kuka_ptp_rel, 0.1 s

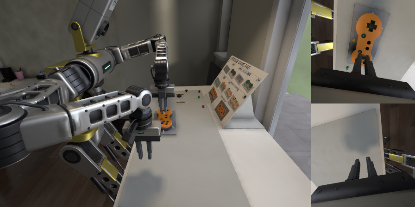R joints 114 84 -121 136 -93 83 -36, 292 -305 82, 0 0 -100, -100 5 0, 20. L joints 102 12 -104 106 -81 76 -1, 351 -15 98, 0 1 -100, 100 -5 0, 10. Torso joints 382. Base. Camera 370 -725 470, -7 90 -43, 100 4 -7

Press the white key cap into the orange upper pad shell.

L: PTP_REL {A1 -0.42, A2 -1.01, A3 -0.16, A4 -0.85, A5 -0.26, A6 -0.21, A7 0.21}
L: GRIP(0.0)
